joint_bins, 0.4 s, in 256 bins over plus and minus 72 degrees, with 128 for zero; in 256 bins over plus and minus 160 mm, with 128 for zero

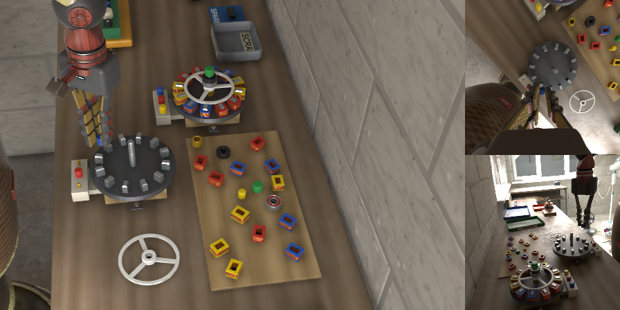R joints 5 -7 40 121 -1 26 -53, 378 -34 146, 1 -1 -100, 75 -67 1, 12. Torso joints 258. Camera 356 -916 984, 21 66 -72, 96 -26 4

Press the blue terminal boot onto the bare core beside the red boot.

116 128 136 133 128 115 109 12 128
